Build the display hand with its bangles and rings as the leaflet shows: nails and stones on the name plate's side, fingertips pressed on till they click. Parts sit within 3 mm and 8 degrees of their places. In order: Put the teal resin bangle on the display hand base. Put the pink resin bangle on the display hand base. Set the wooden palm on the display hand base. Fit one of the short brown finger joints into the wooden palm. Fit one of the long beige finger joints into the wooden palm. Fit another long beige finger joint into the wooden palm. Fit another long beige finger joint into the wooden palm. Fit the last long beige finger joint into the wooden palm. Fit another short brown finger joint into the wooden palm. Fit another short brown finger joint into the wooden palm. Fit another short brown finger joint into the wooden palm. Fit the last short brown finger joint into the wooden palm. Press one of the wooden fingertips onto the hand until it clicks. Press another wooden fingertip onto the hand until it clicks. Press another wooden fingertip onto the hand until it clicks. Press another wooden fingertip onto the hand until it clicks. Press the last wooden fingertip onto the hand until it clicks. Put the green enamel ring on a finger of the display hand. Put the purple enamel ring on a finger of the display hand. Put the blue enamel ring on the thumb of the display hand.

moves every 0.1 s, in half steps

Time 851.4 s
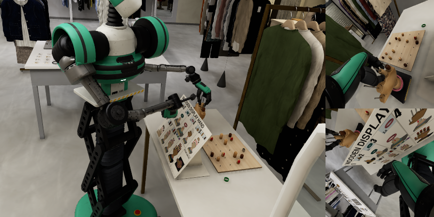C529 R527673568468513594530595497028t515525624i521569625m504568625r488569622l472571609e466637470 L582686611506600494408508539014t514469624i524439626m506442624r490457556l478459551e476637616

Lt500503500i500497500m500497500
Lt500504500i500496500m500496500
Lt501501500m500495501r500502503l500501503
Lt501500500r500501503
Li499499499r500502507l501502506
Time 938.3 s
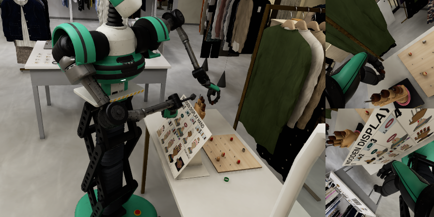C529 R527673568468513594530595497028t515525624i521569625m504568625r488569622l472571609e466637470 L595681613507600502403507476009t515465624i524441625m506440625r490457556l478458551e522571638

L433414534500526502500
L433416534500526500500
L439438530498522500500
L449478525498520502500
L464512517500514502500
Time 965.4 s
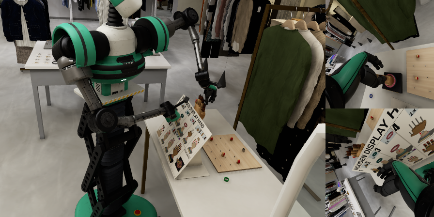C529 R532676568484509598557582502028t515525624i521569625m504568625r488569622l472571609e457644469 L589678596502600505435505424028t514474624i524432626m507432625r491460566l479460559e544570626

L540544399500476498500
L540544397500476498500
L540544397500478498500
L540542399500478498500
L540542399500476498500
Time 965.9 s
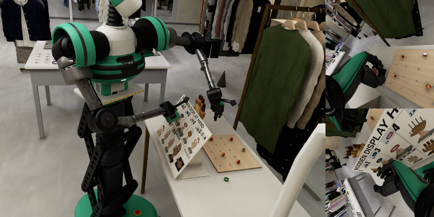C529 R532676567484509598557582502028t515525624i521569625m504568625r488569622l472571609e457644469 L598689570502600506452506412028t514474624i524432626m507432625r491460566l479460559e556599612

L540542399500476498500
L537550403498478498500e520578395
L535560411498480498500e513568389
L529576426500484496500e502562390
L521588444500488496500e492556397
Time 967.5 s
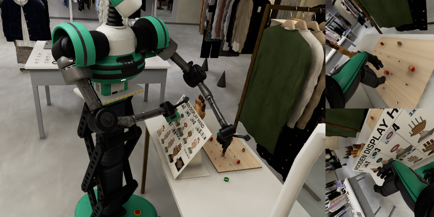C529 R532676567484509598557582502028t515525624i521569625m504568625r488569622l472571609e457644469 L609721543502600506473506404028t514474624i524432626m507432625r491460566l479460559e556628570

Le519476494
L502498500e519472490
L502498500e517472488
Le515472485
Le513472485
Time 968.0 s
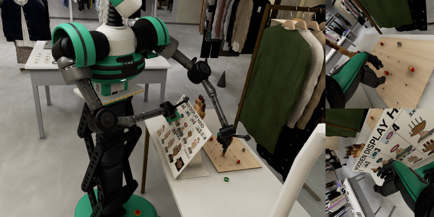C529 R532675567484509598557582502028t515525624i521569625m504568625r488569622l472571609e457644469 L608721543502600506473506404028t514474624i524432626m507432625r491460566l479460559e560621567

L502498500e514472483
Le512472481
Le510474479
L500496498498500500500e512474479
Le510478481
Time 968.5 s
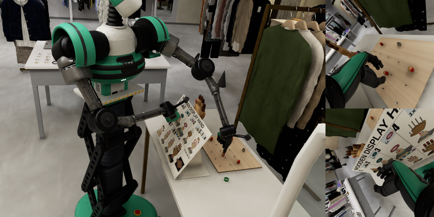C529 R532675567484509598557582502028t515525624i521569625m504568625r488569622l472571609e457644469 L609721543502600505473506404028t514474624i524432626m507432625r491460566l479460559e563615562

L500498500500500500500
hold
hold
hold
L500512504500492500500
L501524508500486500500
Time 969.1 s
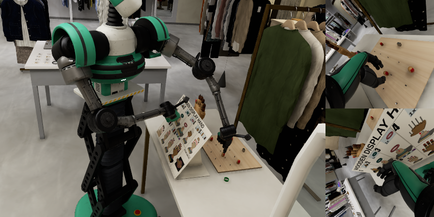C529 R532676567484509598557582502028t515525624i521569625m504568625r488569622l472571609e457644469 L609722543502600506475506403028t514474624i524432626m507432625r491460566l479460559e563614560

L501534508500486500500
L501534506500490500500
L500530502
L498520502
L498510500
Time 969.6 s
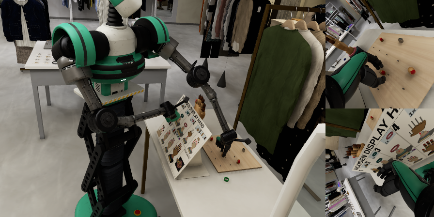C529 R532676567484509598557582502028t515525624i521569625m504568625r488569622l472571609e457644469 L609730545501600506483506402028t514474624i524432626m507432625r491460566l479460559e557623554

hold
hold
Lt501497500i500503500m500502500
Lt501495500i500505500m500504500
Li500505500m500504500
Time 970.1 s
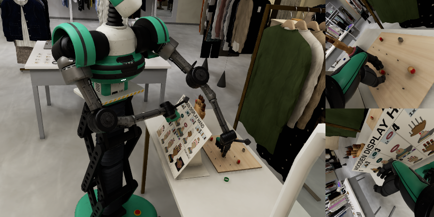C529 R532676567484509598557582502028t515525624i521569625m504568625r488569622l472571609e457644469 L609730545501600506483506402021t515471624i524435626m507434625r491460566l479460559e557623554

Lt500496500i500506500m500505500
Lt500496500i500506500m500505500
Li500506500m500505500
Lt500496500m500505500
Lt500496500m500504500
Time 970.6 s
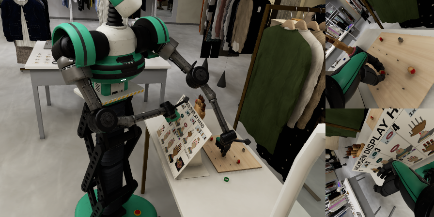C529 R532676567484509598557582502028t515525624i521569625m504568625r488569622l472571609e457644469 L609730545501600506483506402010t515467625i524443626m507441625r491460566l479460559e557623554

Lt500497499i499503499m500501499
Lt500492497i499505498m499503498r499500498l500500498
Lt501487495i498507497m499505497r500500497
Lt501487495r500500497l501500497
Lt501487496i499507498m500506498r500500497
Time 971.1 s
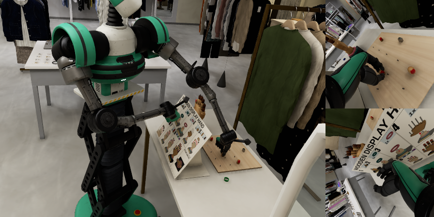C529 R532676567484509598557582502028t515525624i521569625m504568625r488569622l472571609e457644469 L609730545501600506483506402007t515465623i523444625m506441625r490460563l479460557e557623554

Lr500500497l501499498
Lm500507497r500500497l500500498
Lt501488496r500500497l500500498
hold
Lr500499497l500499498
L500494500
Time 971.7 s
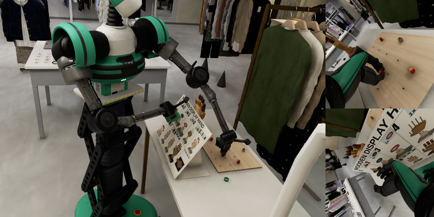C529 R532676567484509598557582502028t515525624i521569625m504568625r488569622l472571609e457644469 L608730545501600506483506402007t515465624i524445625m506441625r491460558l479459553e557623554

L500486500
L501476510500502504500r499499499l500499498
L498470522495506512500
L494464538492512521500
L491458547487518527500r500498499
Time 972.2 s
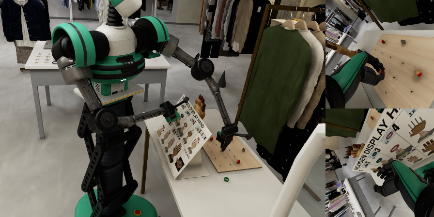C529 R532676567484509598557582502028t515525624i521569625m504568625r488569622l472571609e457644469 L608723549492600503476501403006t515465624i524445625m506441625r490459556l478458551e563616563

L491452555487520531500
L489450557485520533500e518440586
L489448557485522533500
L489448555485522531500
L489448555485522529500
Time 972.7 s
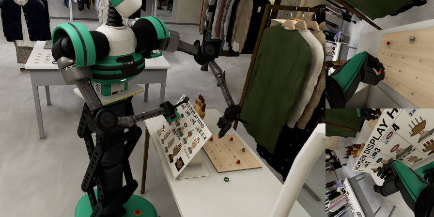C529 R532676567484509598557582502028t515525624i521569625m504568625r488569622l472571609e457644469 L605710563466594494461480410006t515465624i524445625m506441625r490457556l478458551e567602585

L487448553483524529500
L485446553481524526500
L485444551480524524500
L481444550478526520500
L481444548476526518500
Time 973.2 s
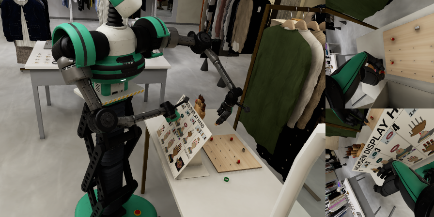C529 R532676567484509598557582502028t515525624i521569625m504568625r488569622l472571609e457644469 L601696575446584489449457426006t515465624i524445625m506441625r490457556l478458551e562593604

L480444546474526518500
L482444544474526516500
L480446544475528514500
L480448544473528509500
L480450542473528508500
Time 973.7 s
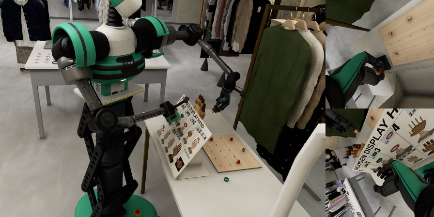C529 R532676567484509598557582502028t515525624i521569625m504568625r488569622l472571609e457644469 L596681587434574485440437451006t515465624i524445625m506441625r490457556l478458551e551587620

L478452540474530504500
L478456538474530502500
L478458536472530497500
L481460534472528495500e444496541
L479464534474528494500
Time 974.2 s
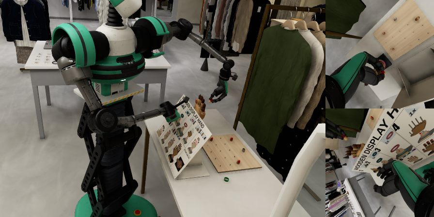C529 R532676567484509598557582502028t515525624i521569625m504568625r488569622l472571609e457644469 L591670596432572486430430483006t515465624i524445625m506441625r490457556l478458551e538583632

L479468534475528490500
L479470532475528488500
L481474532477528484500
L481478530480530482500
L481482528482528480500
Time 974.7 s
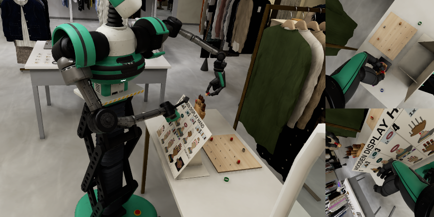C529 R532676567484509598557582502028t515525624i521569625m504568625r488569622l472571609e457644468 L586664604438578488422440515006t515465624i524445625m506441625r490457556l478458551e523583639

L481484526484528478500e440512518
L481488526484526474500
L481492526487526473500
L483496527489524473500t502488496i498507497
L484496525491524471500
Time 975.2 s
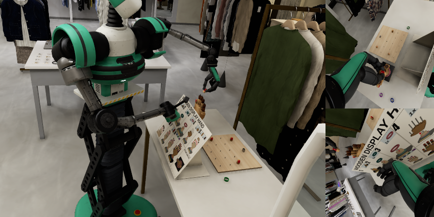C529 R532675567484509598557582502028t515525624i521569625m504568625r488569622l472571609e457644468 L583662611454588490417462540006t515465624i524445625m506442625r490457556l478458551e508586643

L484498525493524469500
L484500523495522469500
L484504523497520468500
L484506521499520466500e442510497
L486508523501520466500e450500495
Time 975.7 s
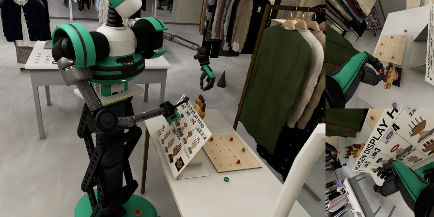C529 R532676567484509598557582502028t515525624i521569625m504568625r488569622l472571609e457644468 L580663617480598493418487556006t515465624i524445625m506442625r490457556l478458551e493591643

L486508521503520466500e460468498
Re500496500 L486510521503518468500e476446500
Re500498498 L488518519503514472500e490444499
L493518513502510478500e498458500
L495524508e506484501
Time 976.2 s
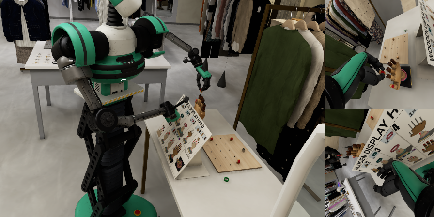C529 R532675567484509598557582502028t515525624i521569625m504568625r488569622l472571609e457643468 L578667621503600496425505566006t515465624i524445625m506442625r490457556l478458551e488581643

L498516504e506498501
L500508500e504502500
L500502500e502500500
hold
hold
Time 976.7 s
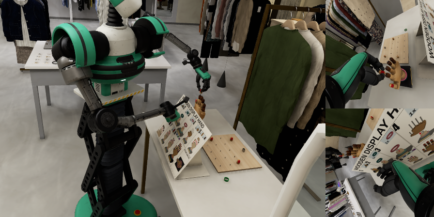C529 R532675567484509598557582502028t515525624i521569625m504568625r488569622l472571609e457644468 L578669622503600496425505566006t515465624i524445625m506442625r490457556l478458551e489580643

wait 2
L500502500
L500504500502502500500
L498510500
L498512500
L500516500
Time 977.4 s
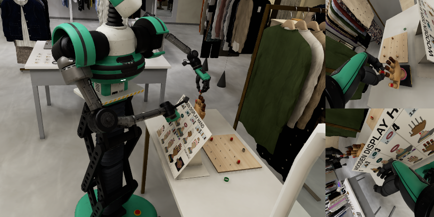C529 R532676567484509598557582502028t515525624i521569625m504568625r488569622l472571609e457644468 L578670622503600497426504567006t515465624i524445625m506442625r490457556l478458551e489581643

L500514500
L500512500
hold
hold
hold
L500504500t502486495m500508496
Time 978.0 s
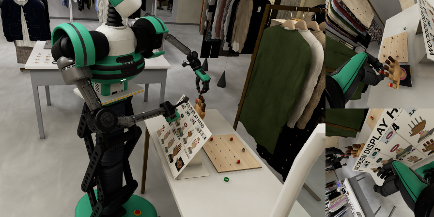C529 R532675567484509598557582502028t515525624i521569625m504568625r488569622l472571609e457644468 L578672622503600497426504567007t515465624i524445625m506442625r490457556l478458551e490582644

L500500500t501489497i499505498m500506497
Lt500496499i500502499m500502499
Lt500501500i500499500m500499500
Lt500501500
Lt500502500i500498500m500498500
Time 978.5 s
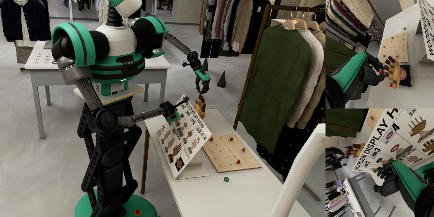C529 R532675567484509598557582502028t515525624i521569625m504568625r488569622l472571609e457644468 L578672622503600497426504567010t515467624i524443625m506440625r490457556l478458551e490582643

Lt500502500i500497500m500497500
Lt500504500i500495500m500496500
Li500497500
Lt500502500i500495500r500502502l500501502
Lm500499500r500501504l500501503
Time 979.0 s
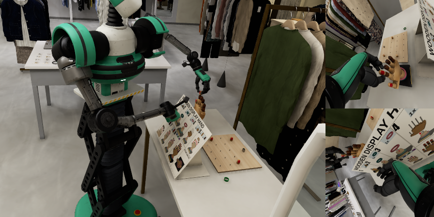C529 R532676567484509598557582502028t515525624i521569625m504568625r488569622l472571609e457644468 L578672622503600497426504567019t515471624i524438625m506436625r490458557l478459552e490582643

Lr500503505l501503504
L500494502r500501506l501501505
L502490504t500497500i500502500m500502500r500501507l501501506
Lt500496500i500504500m500504500r500500505
L500496500t500496500
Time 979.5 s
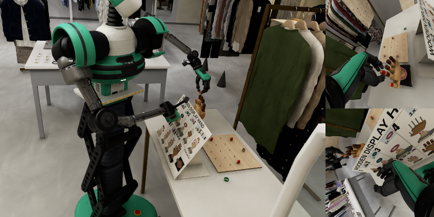C529 R532676567484509598557582502028t515525624i521569625m504568625r488569622l472571609e457644468 L579671622503600497426504567015t515468624i524439625m506439625r490460566l479461559e490582643

Lt500496500i500504500m500504500
Lt500497500i500504500m500504500
Lt500497500i500504500m500504500
Li499500500m499500500
Lt501492497i499503498m500502498r500500498l500500498
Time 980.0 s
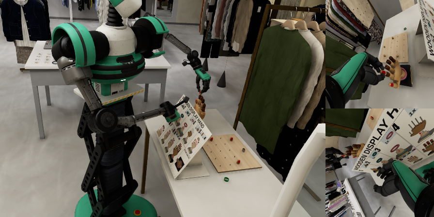C529 R532676567484509598557582502028t515525624i521569625m504568625r488569622l472571609e457644468 L578670622503600497426504567009t515466624i524441625m506442625r490460566l479461560e489581643

Lt502485495i498506498m500505497r500500497l500500497
Lt502485494i499507497m500506497r500500497l501500497
L500500500i499508497m499507497r500500497l501499497
L500508502t501486495r500500497
L498516504r500500497l500500498
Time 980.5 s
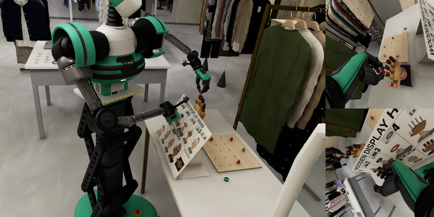C529 R532675567484509598557582502028t515525624i521569625m504568625r488569622l472571609e457644468 L579671622503600497426505567005t515462623i524442625m505443624r490460561l479460555e489582643

L498524504t501487496r500500497l500500498
L498528504
L500524502r500499497l500499498
L500516500
L500504498
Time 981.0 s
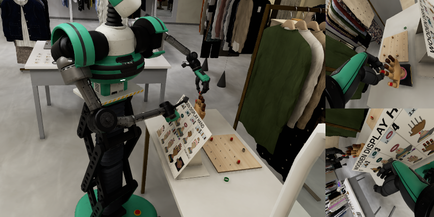C529 R532675567484509598557582502028t515525624i521569625m504568625r488569622l472571609e457644468 L578673623504600497426505567005t515463623i525443624m505443624r490459558l479459552e490584644

L500496496t502489497i498505499m500504499
L502496496t500497499i499502499m500502499
Lt500501500i500500499m500500499r500500501
L500498498t500502500i500499500m500499500
Lt500501500i500499500m500498500
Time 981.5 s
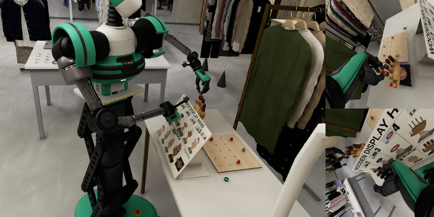C529 R532675567484509598557582502028t515525624i521569625m504568625r488569622l472571609e457644468 L578672622503600497426504567009t514466624i525441625m505442624r490459558l479459552e490583644

Li500499500
L500496500t500501500i500499500m500498500
L500480500t500503500i500497500m500497500
L500466500t500504499
L500470500t500503500i500497500m500497500r500500501l500500502
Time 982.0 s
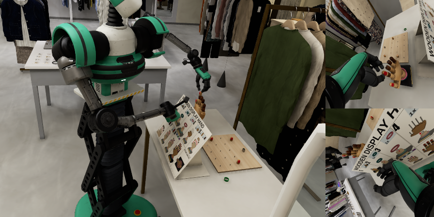C529 R532676567484509598557582502028t515525624i521569625m504568625r488569622l472571609e457644468 L578668622503600497426504567016t514469623i524438624m505438624r490459558l479459552e489581643

Lm501497501r500502503l500502503
Lt501502501i500498501r500502503l500501505
Li499498501m501498501r500500505
Ll500500503
L500506500r500499503
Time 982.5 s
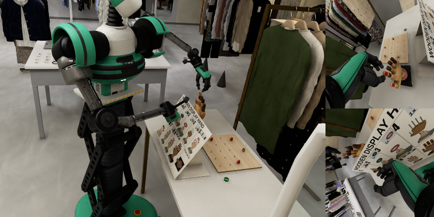C529 R532676567484509598557582502028t515525624i521569625m504568625r488569622l472571609e457644468 L579667622503600497426504567021t515471624i524435625m506435625r491460564l478461558e488580643

L500518500l500500502
L500526500r499500502
L500526500
L498518500r500500501
L500508500
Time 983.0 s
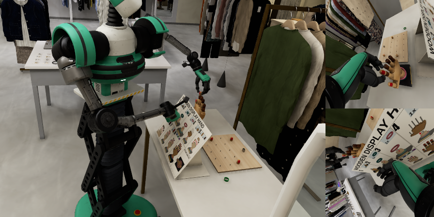C529 R532676567484509598557582502028t515525624i521569625m504568625r488569622l472571609e457644468 L578673622503600497426504567021t515471624i523435625m506435625r490460566l478461560e490583643

hold
hold
Lt500495500i500505500m500505500
hold
Lt500495500i500506500m500505500
Lt500495500i500506500m500505500
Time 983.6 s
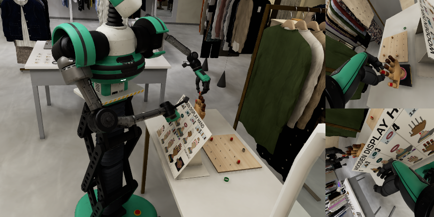C529 R532676567484509598557582502028t515525624i521569625m504568625r488569622l472571609e457644468 L579673622503600497426504567011t515467625i524440626m506441625r490460566l478461560e490583644

Lt500498500
Lt500496499i500502499m500501499r500500499
Lt501491497i499503498m500502498r500500497l501500498
Lt501488496i499505498m500503498
Li499506498m500504498r500500497l501499497
Lt501491497r500500497
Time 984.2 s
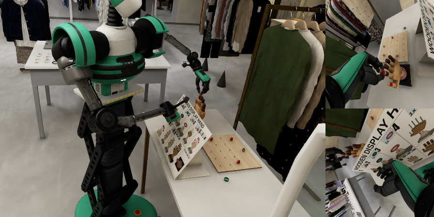C529 R532676567484509598557582502028t515525624i521569625m504568625r488569622l472571609e457644468 L578673622503600497426504567008t515464624i524441626m506442625r490460563l479460557e490583644

L500500498500492500500r500500497l500500498e504478500
L500498498500478500500r500500497l500500498e512458499
L498498500500464500500m500504499r500500497l500500498
L498498500500460500500
L498498500500468500500t502490497i498506498r500499498l500499498
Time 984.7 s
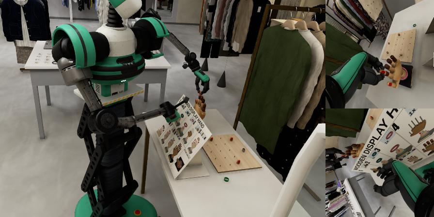C529 R532676567484509598557582502028t515525624i521569625m504568625r488569622l472571609e457644468 L578673622503600497414504551007t514465624i524442625m506442625r491460559l479460554e492574643

Lt502491497l500499498
L500500500500494500500r499499498l500499498
Lr499499499l500499498
Lt501495499i500503499m500502499l500500499
Lt500499500i501500500m500499500r501500501l500501501
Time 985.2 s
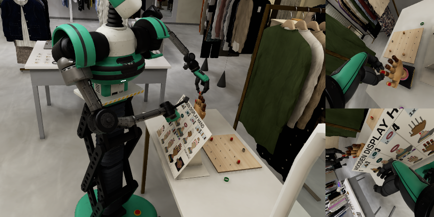C529 R532676567484509598557582502028t515525624i521569625m504568625r488569622l472571609e457644468 L578673622503600498410504544008t514465624i524442625m506443625r490459557l478458551e493571643

Lt500501500i500499500
Lt500501500i499498500m500498500
Lt500502500i499498500m500498500
Lt500502500i500497500m500497500
Lt500502500
hold
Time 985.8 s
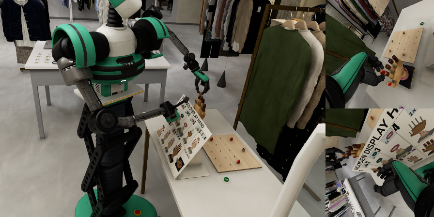C529 R532676567484509598557582502028t515525624i521569625m504568625r488569622l472571609e457644468 L578673622503600498410504544015t514468624i524438626m506439625r491459558l478459553e493571643

L500494498t501503500i500497500m500496500r499501502l501501502
L500484498l501502503
L500474500r499501506l501501505
L500470500t500501500
L500476500r500500504
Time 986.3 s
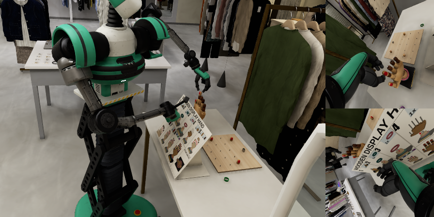C529 R532676567484509598557582502028t515525624i521569625m504568625r488569622l472571609e457644468 L578668622503600498410504544021t515471624i524435626m506435625r490460564l479461558e492568642

Ll500500502
Lr500500502
hold
hold
L500512500
L500524500
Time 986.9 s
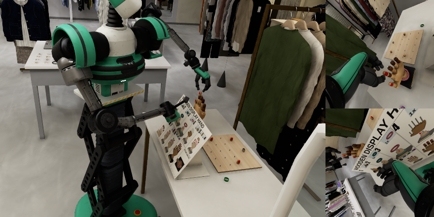C529 R532676567484509598557582502028t515525624i521569625m504568625r488569622l472571609e457644468 L578669622503600498410504544021t515471624i524435626m506435625r490460566l479461559e492568642

L500528500
L500522500
L500512498e508502503
L500504500e508496501
L498500500
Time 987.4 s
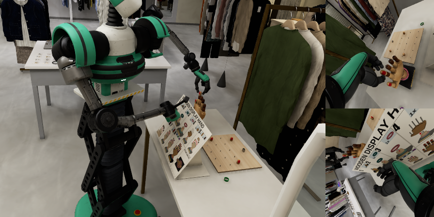C529 R532675567484509598557582502028t515525624i521569625m504568625r488569622l472571609e457643468 L579672622503600498410504544021t515471624i524435626m506435625r490460566l479461559e494570643

Lt500498500i500504500m500503500
Lt500496500i500506500m500505500
Lt500496500i500506500m500505500
Lt500496500i500506500m500505500
Lt500496500m500505500
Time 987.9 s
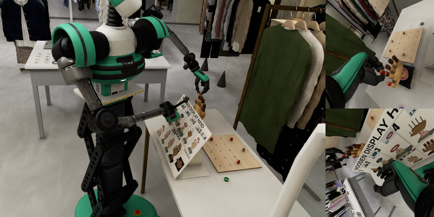C529 R532676567484509598557582502028t515525624i521569625m504568625r488569622l472571609e457644468 L578673622503600498410504544011t515467624i524442626m506441625r490460566l479461559e494571643

Lt500499500i499502499m500501500
Lt501495498i499503498m500501499r500499499l500500499
Lt501490497i499505498m500502498r500500497l500500497
Lt502488496i499507498m499504498l501500497
Lr500500497
Lt501492498m500503499r500500497l501499498
